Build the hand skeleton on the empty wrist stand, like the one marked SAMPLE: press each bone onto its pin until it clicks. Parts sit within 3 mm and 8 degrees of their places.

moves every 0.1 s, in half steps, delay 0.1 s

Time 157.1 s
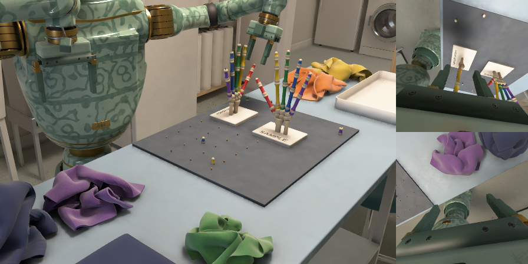C525 R424592489500600500418500443110e357545461 L547600611472593477575506434054e509573669

L500490502
hold
hold
hold
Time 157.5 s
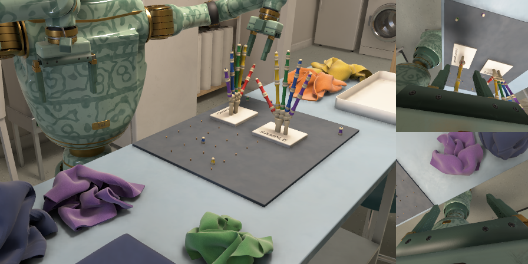C525 R424592489500600500418500443110e357545461 L547599612472593477575506434054e509572668

B499503500
B497509500
B495518500
B493526501
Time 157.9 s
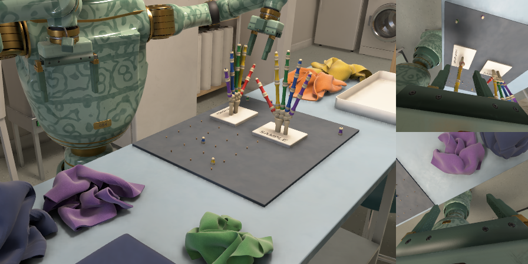C525 R426592492500600500418500443110e360545465 L549599615472593477575506434054e512572672

B490533501
B489537500
B489540500
B488540501
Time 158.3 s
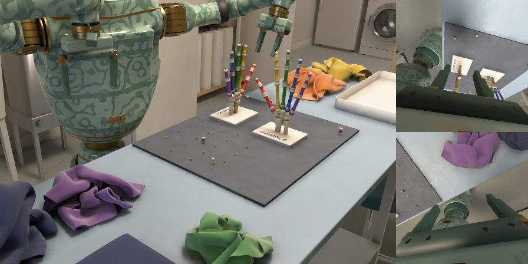C525 R437592505500600500418500443110e370545478 L560599628472593477575506434054e522572685

B489537501
B491533501
B492526501
B494518500
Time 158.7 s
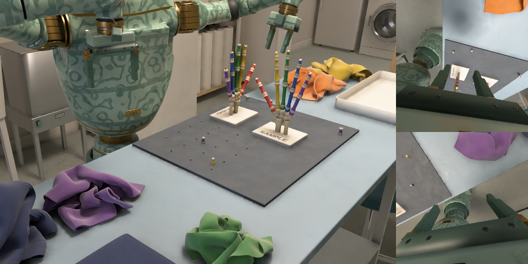C525 R447592517500600500418500443110e380545489 L570599640472593477575506435054e531572697

B497509500
hold
hold
hold
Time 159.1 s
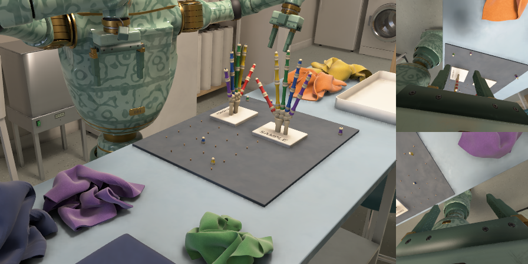C525 R448592519500600500418500443110e381545491 L571599642472593477575506435054e533572699

hold
L513510474503500496497
L528522442505500495495
L538530422506500493500
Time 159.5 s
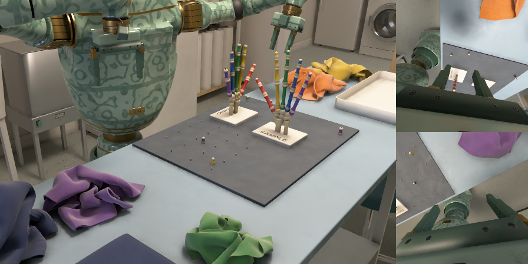C525 R448592519500600500418500443110e381545491 L574602636474594479575506435049e538573695

L544534413506500491497
L545534411506500489500
L547534410506500489500
L547534410506498489500
